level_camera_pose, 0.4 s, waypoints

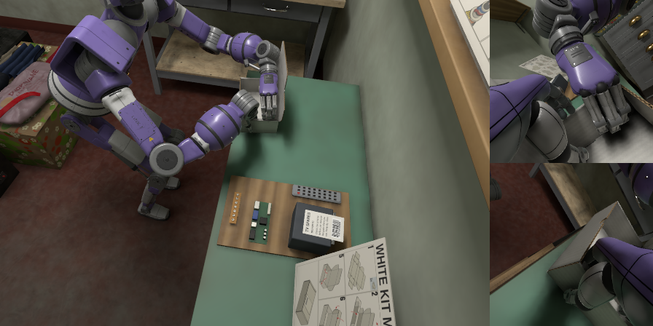R 68 893 793, 30 95 -11, -11 15 98, 6, tips 14 44 123, 21 66 124, 4 65 125, -12 63 121. L 120 844 837, 8 91 -41, 3 41 91, 53, tips 15 -13 124, 21 -82 125, 4 -82 125, -13 -81 121. Base. Camera 1674, 4 81 58, 100 -5 0
R517723448530595489489515598006t500500500i500500500m500500500r500500500 L530711459508591459503541591053t500500500i500500500m500500500r500500500 B500500500

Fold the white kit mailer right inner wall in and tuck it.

R517724448530595489489515598000t502509496i500496499 L530710460506592462502538593047t500499500i500506500m501505502r500501500
